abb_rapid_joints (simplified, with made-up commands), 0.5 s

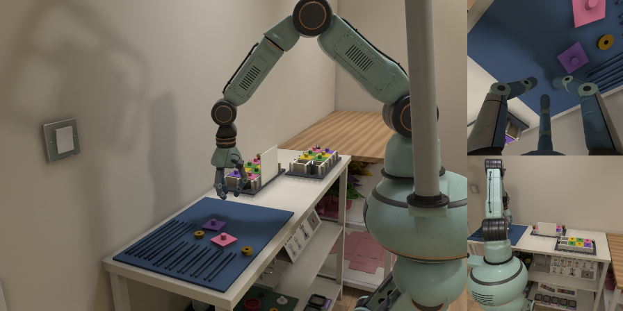R joints -22 33 102 -5 38 2, 452 192 98, 0 0 -100, 91 41 0, 30, tips 0 -23 147, 20 12 146, -20 11 146. Torso joints 286. Base. Camera -110 1157 537, 47 -84 -28, -88 -48 -4
MoveAbsJ [-22.4,32.9,102.1,-4.8,38.4,1.9], v10, fine, tool0;
g_MoveTo 29.9;
Set_thumb [0.0,-23.0,146.5];
Set_index [19.7,11.9,146.3];
Set_middle [-19.8,11.3,146.3];
Set_torso [286.3];
Set_base [0.0,0.0,0.0];

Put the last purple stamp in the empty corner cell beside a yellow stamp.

MoveAbsJ [-28.4,41.3,92.4,-5.7,40.1,8.5], v200, fine, tool0;
g_MoveTo 29.7;
Set_thumb [0.0,-23.1,146.5];
Set_index [19.7,12.0,146.3];
Set_middle [-19.4,10.7,146.1];
Set_base [0.0,0.1,0.0];
